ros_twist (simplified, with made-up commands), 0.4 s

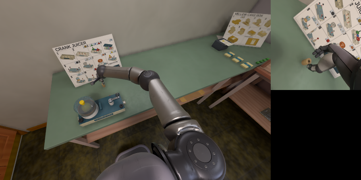R 659 31 60, 0 0 -100, 96 26 0, 34, tips 13 16 104, 20 62 105, 5 62 105, -8 34 55. Base. Head -22 55. Camera 119 -28 633, 53 -21 -82, -37 -93 0

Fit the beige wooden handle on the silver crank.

twist: {linear: {x: -0.001, y: -0.001, z: -0.058}, angular: {x: 0.00, y: 0.00, z: 0.00}}
gripper: {position: 0.034}
thumb: {thumb_x: 0.000, thumb_y: 0.000, thumb_z: 0.000}
index: {index_x: 0.000, index_y: 0.000, index_z: 0.000}
middle: {middle_x: 0.000, middle_y: 0.000, middle_z: 0.000}
ring: {ring_x: 0.000, ring_y: 0.000, ring_z: 0.000}
cmd_vel: {linear: {x: 0.000, y: 0.000}, angular: {z: 0.000}}
head: {pan: 0.00, tilt: 0.00}
